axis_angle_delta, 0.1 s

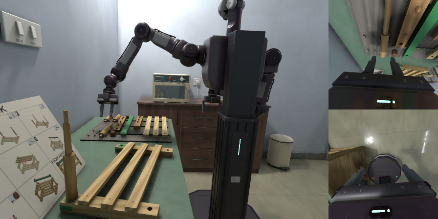R 375 -14 72, 0 0 -100, 0 -100 0, 110. L 46 687 109, -53 1 -85, -3 -100 0, 41. Base. Camera -996 406 367, 98 -4 -21, -4 -100 3

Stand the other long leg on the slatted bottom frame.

right position: 0.0 0.0 0.0; rotation: 0.71 -0.70 0.02 0.1
left position: -0.1 0.0 -0.2
base: 0.0 0.0 0.0
